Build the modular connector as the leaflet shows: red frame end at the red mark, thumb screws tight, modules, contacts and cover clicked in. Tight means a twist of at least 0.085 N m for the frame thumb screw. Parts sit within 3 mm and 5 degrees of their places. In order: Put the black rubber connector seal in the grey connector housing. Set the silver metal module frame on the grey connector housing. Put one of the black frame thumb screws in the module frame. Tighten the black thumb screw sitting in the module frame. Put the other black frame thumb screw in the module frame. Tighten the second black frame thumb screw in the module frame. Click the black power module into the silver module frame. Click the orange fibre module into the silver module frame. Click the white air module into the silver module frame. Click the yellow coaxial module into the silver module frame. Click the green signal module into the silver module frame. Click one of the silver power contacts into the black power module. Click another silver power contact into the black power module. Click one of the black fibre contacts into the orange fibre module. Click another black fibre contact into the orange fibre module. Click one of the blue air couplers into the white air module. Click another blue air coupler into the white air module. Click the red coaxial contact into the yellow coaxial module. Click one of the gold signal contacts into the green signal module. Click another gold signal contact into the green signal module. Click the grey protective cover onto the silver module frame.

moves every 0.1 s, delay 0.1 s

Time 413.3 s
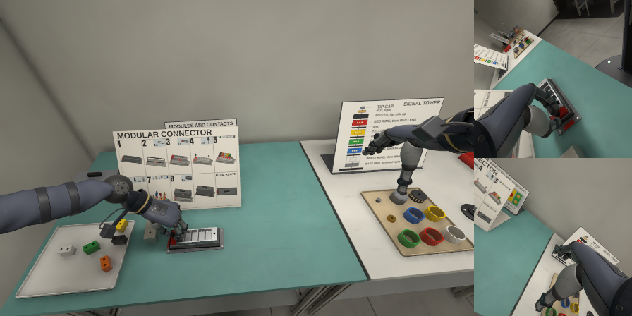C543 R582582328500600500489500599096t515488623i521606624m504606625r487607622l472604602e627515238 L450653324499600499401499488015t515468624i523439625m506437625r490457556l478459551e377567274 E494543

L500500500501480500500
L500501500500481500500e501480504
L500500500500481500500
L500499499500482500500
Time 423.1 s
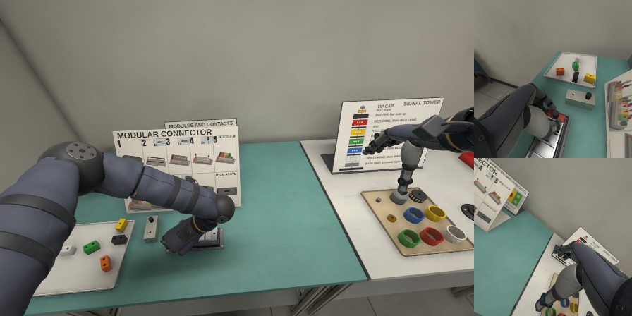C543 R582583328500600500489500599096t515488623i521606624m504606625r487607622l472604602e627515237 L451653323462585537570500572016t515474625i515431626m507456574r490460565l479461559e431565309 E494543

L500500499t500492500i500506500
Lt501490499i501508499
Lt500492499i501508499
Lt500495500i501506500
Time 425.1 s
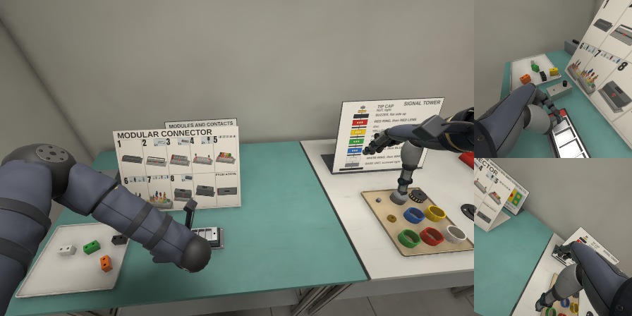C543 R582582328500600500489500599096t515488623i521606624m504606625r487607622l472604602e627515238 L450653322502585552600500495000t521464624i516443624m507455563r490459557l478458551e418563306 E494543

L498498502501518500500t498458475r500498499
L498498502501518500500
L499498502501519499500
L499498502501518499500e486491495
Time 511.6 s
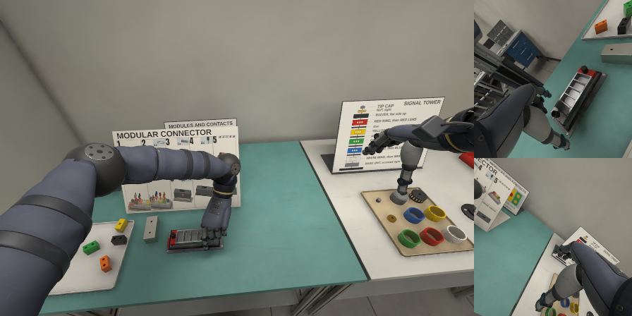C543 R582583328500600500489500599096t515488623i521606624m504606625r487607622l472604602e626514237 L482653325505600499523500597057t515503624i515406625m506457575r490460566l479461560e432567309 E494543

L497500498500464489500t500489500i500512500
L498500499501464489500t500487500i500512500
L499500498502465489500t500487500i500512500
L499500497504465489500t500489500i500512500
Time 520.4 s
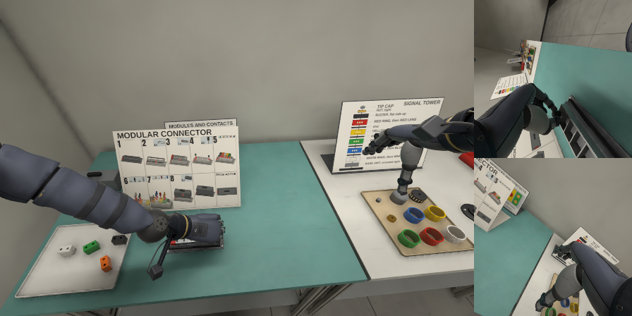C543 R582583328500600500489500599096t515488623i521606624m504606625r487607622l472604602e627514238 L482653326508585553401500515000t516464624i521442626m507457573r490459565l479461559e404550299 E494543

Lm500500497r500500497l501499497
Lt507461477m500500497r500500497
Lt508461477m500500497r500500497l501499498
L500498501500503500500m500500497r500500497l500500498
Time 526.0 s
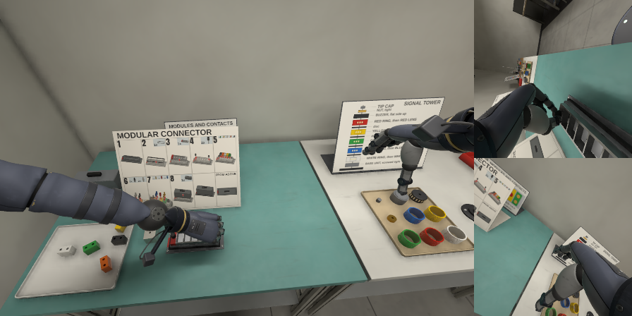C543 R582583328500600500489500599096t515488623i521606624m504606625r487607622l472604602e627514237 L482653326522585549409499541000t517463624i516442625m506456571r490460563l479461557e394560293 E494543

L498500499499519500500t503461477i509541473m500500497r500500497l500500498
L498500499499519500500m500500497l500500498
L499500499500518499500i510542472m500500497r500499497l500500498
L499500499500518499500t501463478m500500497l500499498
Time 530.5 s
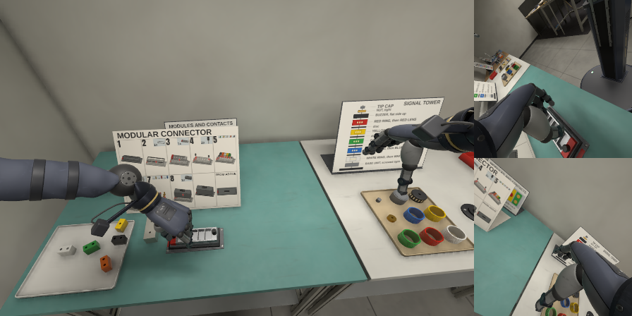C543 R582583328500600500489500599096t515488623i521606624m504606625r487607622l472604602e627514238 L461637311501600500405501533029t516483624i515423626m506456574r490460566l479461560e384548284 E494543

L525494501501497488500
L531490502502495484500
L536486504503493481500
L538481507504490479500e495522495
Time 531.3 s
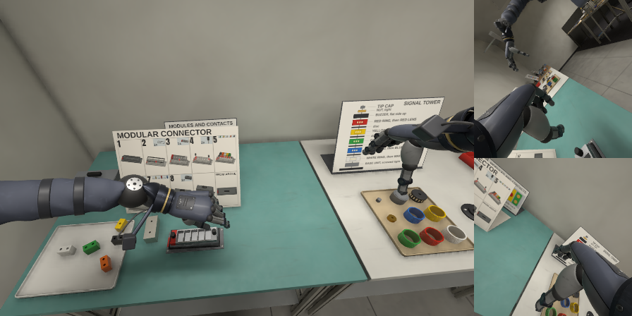C543 R582582328500600500489500599096t515488623i521606624m504606625r487607622l472604602e627514237 L490622319549586516413547511029t515483624i515423626m506456574r490460566l479461560e380567279 E494543

L504472529502474481500e492533480
L492477532500472485500e492530478
L481485532498470488500e492531474
L471493529495469492500e493531471
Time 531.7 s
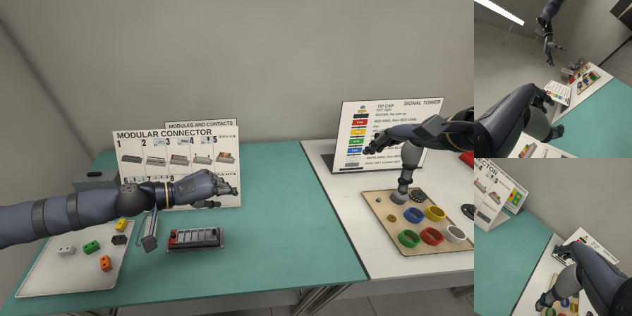C543 R582582328500600500489500599096t515488623i521606624m504606625r487607622l472604602e627514238 L491611332558572539429568480029t515483624i515423626m506456574r490460566l479461560e377580270 E494543

L462502525492470496500e493529469
L455512517489472501500e493525468
L452519508487475504500e493521467
L452524499485478506500e494516468
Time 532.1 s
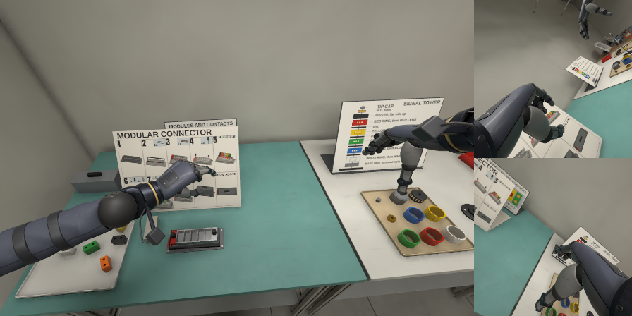C543 R582583328500600500489500599096t515488623i521606624m504606625r487607622l472604602e627514238 L473613342541576550447565445029t515483624i515423626m506456574r490460566l479461560e374590257 E494543

L453527491483481508500e495513469
L456528483482485510500e495509471
L460527476482489510500e495506473
L465525472482493510500e496503476
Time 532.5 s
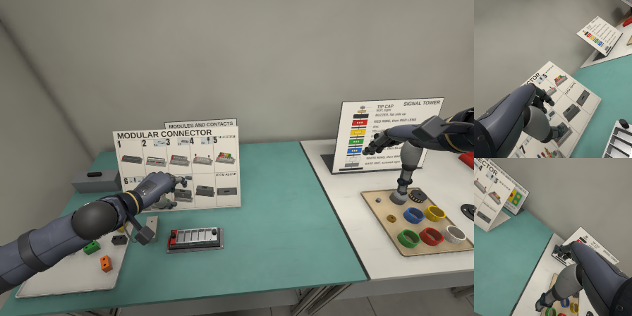C543 R582583328500600500489500599096t515488623i521606624m504606625r487607622l472604602e627515238 L453626336520591537458542419029t515483624i515423626m506456574r490460566l479461560e372594245 E494543

L470521471482495509500e496501479
L475517470484497508500e498500482
L480514472486499507500e497499484
L484511475488501506500e498499488
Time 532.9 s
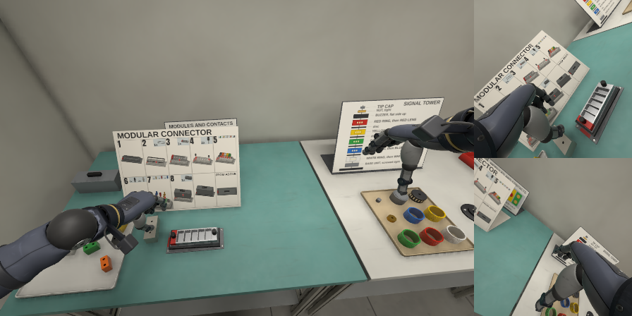C543 R582583328500600500489500599096t515488623i521606624m504606625r487607622l472604602e627514238 L440634323506599514461516409029t515483624i515423626m506456574r490460566l479461560e370593236 E494543

L488508479490501505500e499499491
L491505485492501503500e499499493
L495503491495500502500e500500497
L498502496
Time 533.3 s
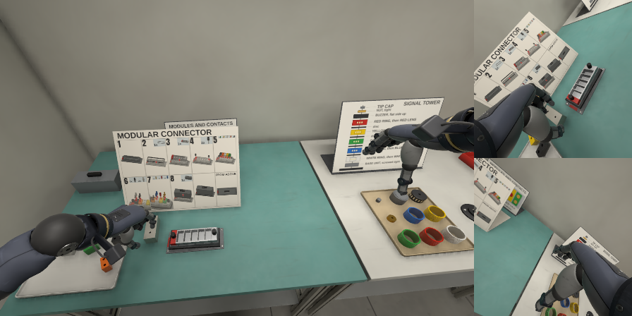C543 R582583328500600500489500599096t515488623i521606624m504606625r487607622l472604602e627514238 L435638314501600501459501409029t515483624i515423626m506456574r490460566l479461560e370593233 E494543

L500500499
hold
hold
L487503504500512500500
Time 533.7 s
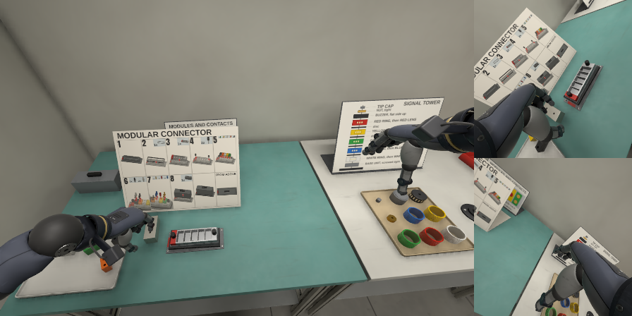C543 R582583328500600500489500599096t515488623i521606624m504606625r487607622l472604602e627514238 L435638313500600500459500409029t515483624i515423626m506456574r490460566l479461560e370593233 E494543

L474507508500524500500
L467510510500529500500
L467512510500530500500
L468513511500529500500
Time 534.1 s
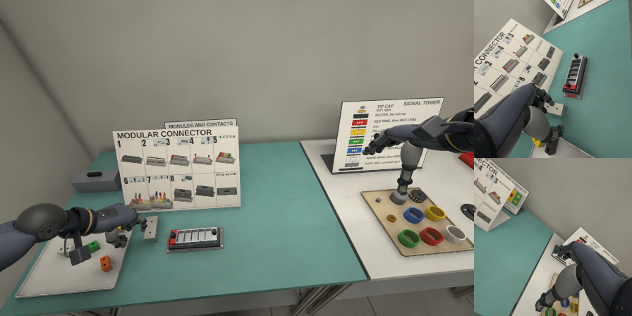C543 R582583328500600500489500599096t515488623i521606624m504606625r487607622l472604602e627514238 L422642317499600500427499431029t515483624i515423626m506456574r490460566l479461560e367585233 E494543

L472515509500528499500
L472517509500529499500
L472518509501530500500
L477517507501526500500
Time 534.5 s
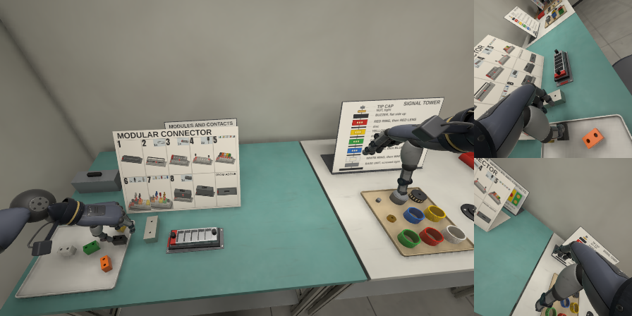C543 R582583328500600500489500599096t515488623i521606624m504606625r487607622l472604602e627514238 L410649321500600500405500468029t515483624i515423626m506456574r490460566l479461560e370591240 E494543

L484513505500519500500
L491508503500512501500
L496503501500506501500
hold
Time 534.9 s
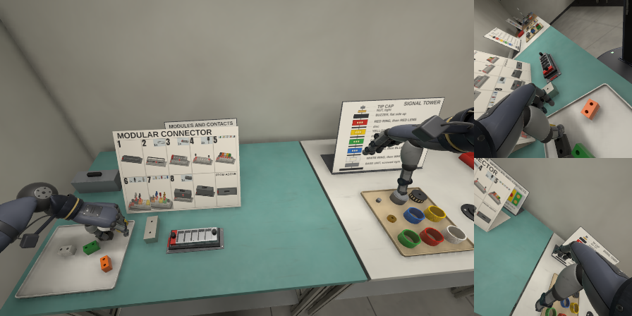C543 R582583328500600500489500599096t515488623i521606624m504606625r487607622l472604602e627514237 L405653322500600500401500487029t515483624i515423626m506456574r490460566l479461560e373595246 E494543

hold
hold
L490498503
L481496506500501500500
L478497507
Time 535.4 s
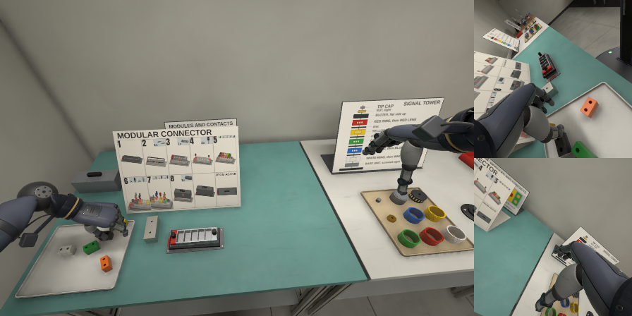C543 R582583328500600500489500599096t515488623i521606624m504606625r487607622l472604602e627514238 L402652323500600500401500487029t515483624i515423626m506456574r490460566l479461560e373594247 E494543

L480499506500501500500
L482501506
L485502505
L491502503
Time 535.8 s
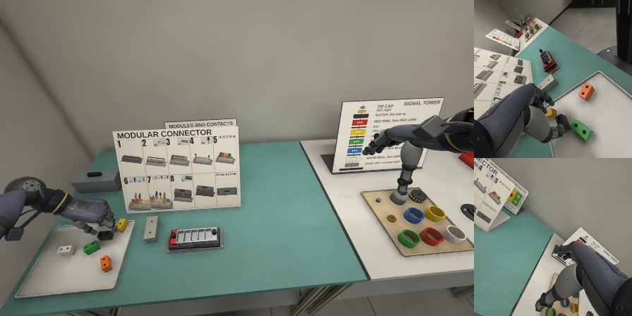C543 R582583328500600500489500599096t515488623i521606624m504606625r487607622l472604602e627514238 L394652326500600500401500489029t515483624i515423626m506456574r490460566l479461560e374594250 E494543

L496501502
L498500500
hold
hold
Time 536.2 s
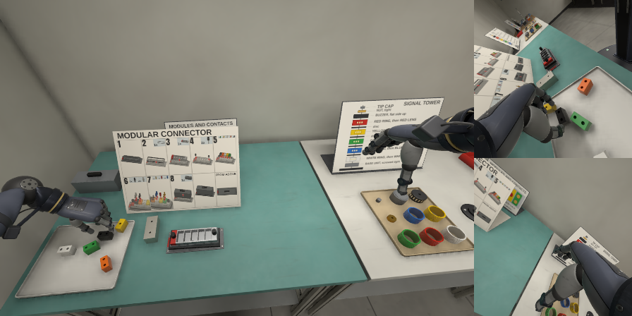C543 R582583328500600500489500599096t515488623i521606624m504606625r487607622l472604602e627514238 L392653326500600500401500489029t515483624i515423626m506456574r490460566l479461560e374594251 E494543

L500500500500501500500
hold
hold
L501506499
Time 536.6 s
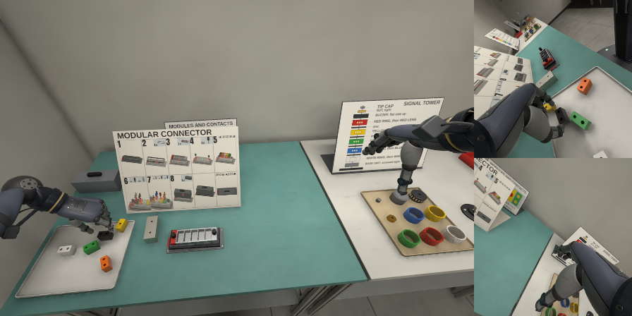C543 R582583328500600500489500599096t515488623i521606624m504606625r487607622l472604602e627514238 L392653326500600500401500490029t515483624i515423626m506456574r490460566l479461560e374594251 E494543

L501512499
L501513499
L500510500
L500506501
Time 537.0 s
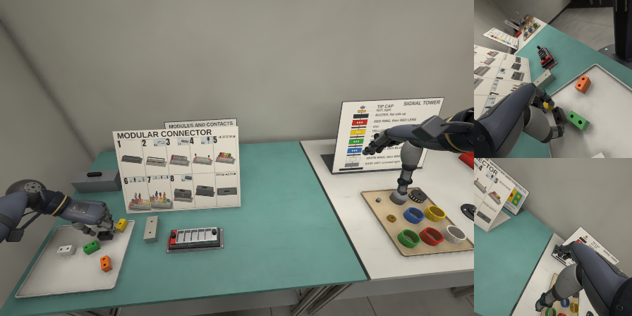C543 R582583328500600500489500599096t515488623i521606624m504606625r487607622l472604602e627514238 L392656326500600500401500490029t515483624i515423626m506456574r490460566l479461560e375596251 E494543

hold
hold
hold
Lt499495500i500506500
hold
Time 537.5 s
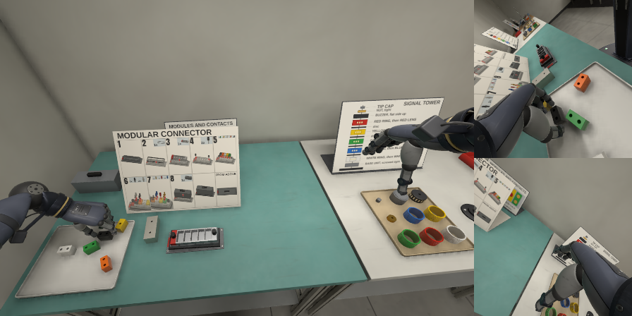C543 R582583328500600500489500599096t515488623i521606624m504606625r487607622l472604602e627514238 L392658326500600500401500490027t515482624i515424626m506456574r490460566l479461560e376597251 E494543

Lt500495500i500506500
Lt500496500i500506500
Lt500496500i500507500
Lt501496499i501506498
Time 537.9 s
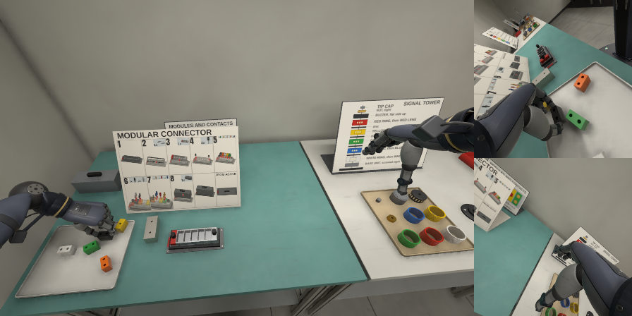C543 R582583328500600500489500599096t515488623i521606624m504606625r487607622l472604602e627514238 L392658326500600500401500490020t515478625i515430626m506456574r490460566l479461560e375597251 E494543

Lt501487497i502514496m500500498r500500498l500500498
Lt502477494i503522493m500500497r500500497l501500497
L500497500t502475493i503522493m500500497r500500497
L500493499t502475493i503523493m500500497r500500497l501499497
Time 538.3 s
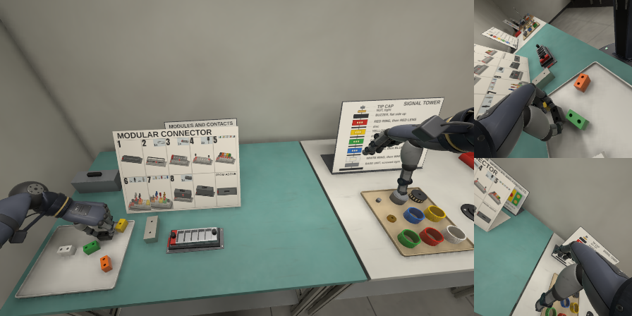C543 R582583328500600500489500599096t515488623i521606624m504606625r487607622l472604602e627514238 L392658326500600500401500490018t515477624i515432625m507456571r490460563l479461557e375596251 E494543

L500488500m500500497r500500497
L500486500m500500497r500500497l500500498
L501488500m500500497r500500497l500500498
L501493500
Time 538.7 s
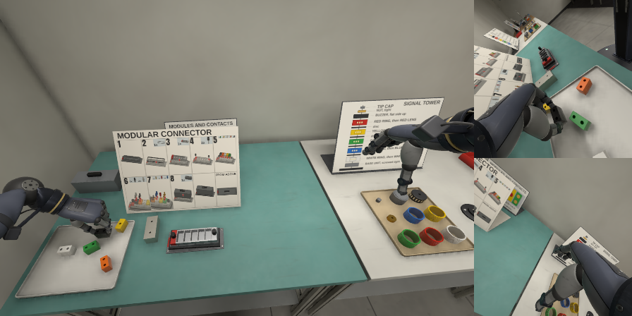C543 R582583328500600500489500599096t515488623i521606624m504606625r487607622l472604602e627514238 L392652326500600500401500490018t515477624i515432625m507456567r490460560l479460554e374595251 E494543

L500497500i504524492m500500497r500499497l500499498
hold
Lm500500497l500499498
hold
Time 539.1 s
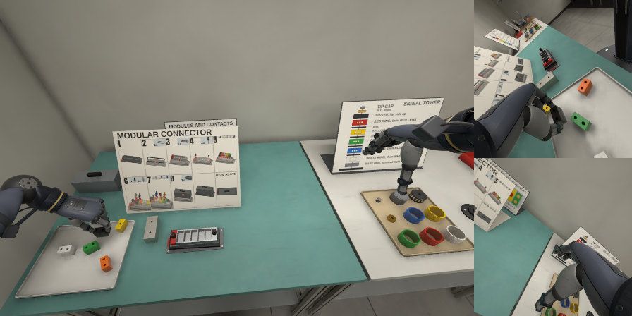C543 R582583328500600500489500599096t515488623i521606624m504606625r487607622l472604602e627514238 L392652326500600500401500490018t515477624i515432625m507456564r490459557l478459552e374594251 E494543

Lm500499498r500499499l500499499
L507493500500494501500
L518480499499484502500
L528469499499476503500
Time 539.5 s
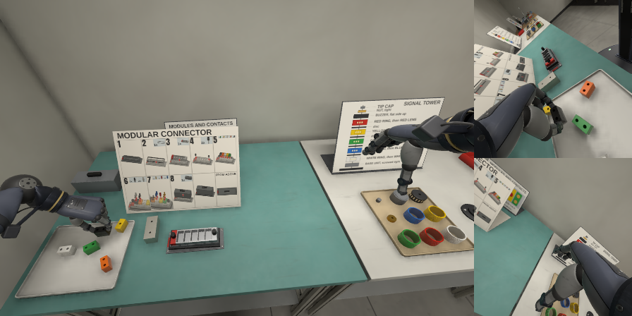C543 R582583328500600500489500599096t515488623i521606624m504606625r487607622l472604602e627514237 L396648326499600499402498479018t515477624i515432625m507455562r490458556l478458551e372593247 E494543

L535463498499470503500
L541465498499468504500
L545471499499467504500
L548480499500467504500
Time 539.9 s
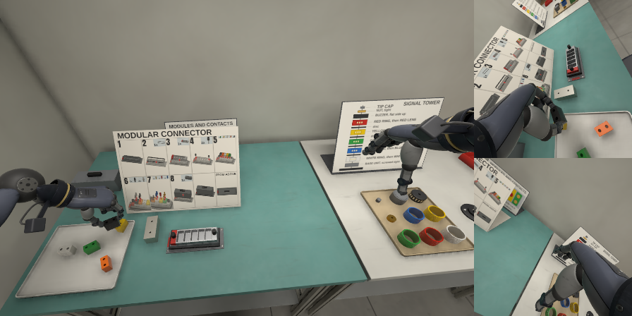C543 R582583328500600500489500599096t515488623i521606624m504606625r487607622l472604602e627514238 L412634326493600496422492438018t515477624i515432625m507455562r490458556l478458551e368586241 E494543

L551489498500468504500
L553497498501468504500
L554505499501467505500
L554511500502466505500
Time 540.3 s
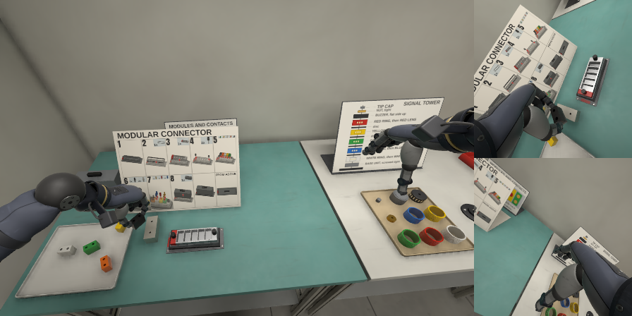C543 R582583328500600500489500599096t515488623i521606624m504606625r487607622l472604602e627514238 L434632325489599492460488409018t515477624i515432625m507455562r490458556l478458551e375596250 E494543

L553517500503466506500
L546521499502469506500
L534523499501478505500
L521520499501486503500
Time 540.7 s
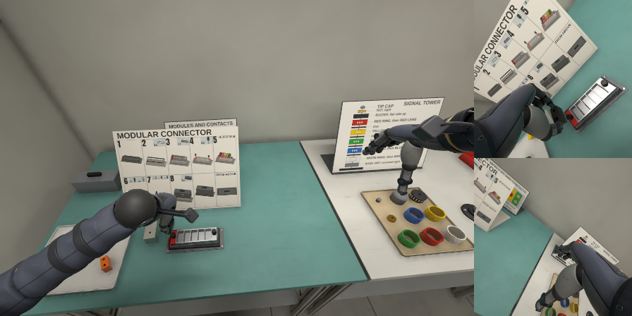C543 R582583328500600500489500599096t515488623i521606624m504606625r487607622l472604602e626514237 L453640325485598490502490400018t515477624i515432625m507455562r490458556l478458551e394613264 E494543

L509513499501493502500
L503506499500497501500
Lt501475492r499499500
hold
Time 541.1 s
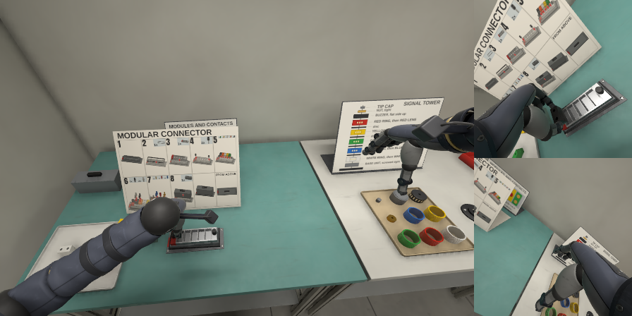C543 R582583328500600500489500599096t515488623i521606624m504606625r487607622l472604602e627514238 L456644325485598490509491401018t515477624i515432625m507455562r490458556l478458551e399615265 E494543

hold
L500505500
L499509500
L499510499500499500500
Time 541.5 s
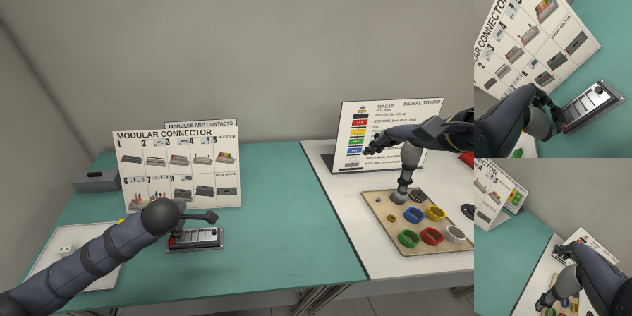C543 R582583328500600500489500599096t515488623i521606624m504606625r487607622l472604602e627514238 L456645325484598489509491401018t514476624i515432625m507455562r490457556l478458551e399616264 E494543

L498509500
L499507500
L500505500
L500502501
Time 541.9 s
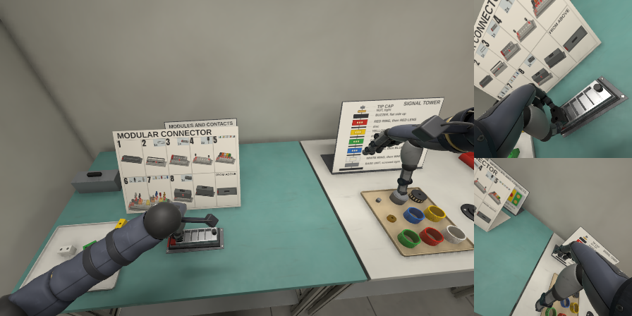C543 R582583328500600500489500599096t515488623i521606624m504606625r487607622l472604602e627514238 L456649325484598489510491401018t514476624i515432625m507455562r490457556l478458551e399617263 E494543

L500501502501500500500
L500500500506501500500
L500501496509502501500
L501501497507501501500
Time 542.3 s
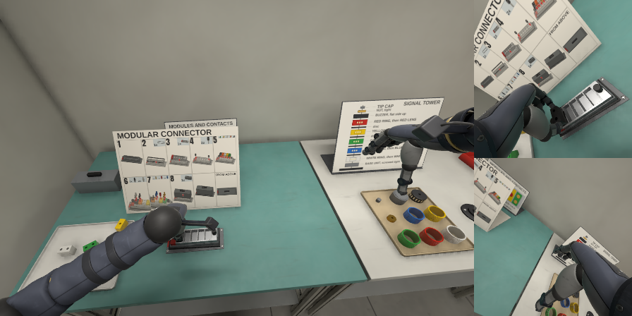C543 R582583328500600500489500599096t515488623i521606624m504606625r487607622l472604602e627514238 L456649324484599496508498400018t513477624i515432625m507455562r490457556l478458551e397617261 E494543

L502501498503501499500
L500500500501500495500
L497500500501500491500e487495489
L495501499501500489500t503476493
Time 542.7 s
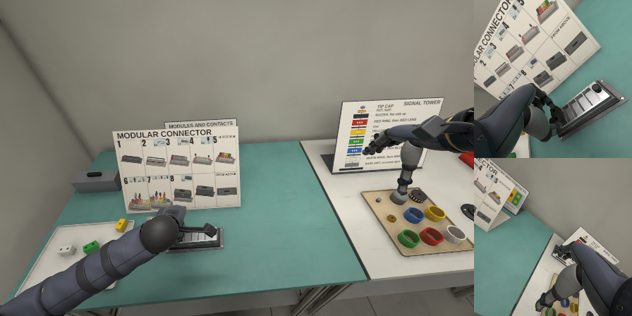C543 R582583328500600500489500599096t515488623i521606624m504606625r487607622l472604602e626514237 L456649324490600500508501400018t513477624i515432625m507455562r490457556l478458551e394616257 E494543

L494501499501500489500
L496503499500500492500
L498503500500500497500
L500502500
